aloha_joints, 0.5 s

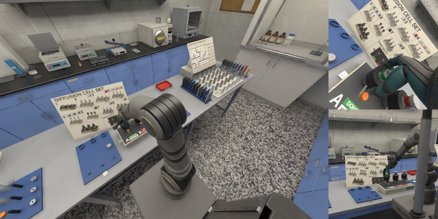R joints -10 9 -4 124 -5 11 7, 485 58 123, -1 0 -100, 100 7 -1, 60, tips 12 3 105, 18 76 106, 3 75 106. Torso joints 575. Base. Camera 2 110 697, 54 -42 -73, -61 -79 0
[-0.177, 0.157, -0.067, 2.165, -0.079, 0.185, 0.124, 0.74, 0.012, 0.003, 0.105, 0.018, 0.076, 0.106, 0.003, 0.075, 0.106, 0.575, 0.000, 0.000, 0.000]

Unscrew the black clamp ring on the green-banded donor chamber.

[-0.914, 0.321, -0.642, 2.016, -0.647, 0.622, 1.540, 0.74, 0.012, 0.003, 0.105, 0.018, 0.075, 0.106, 0.003, 0.076, 0.106, 0.575, 0.000, 0.000, 0.000]
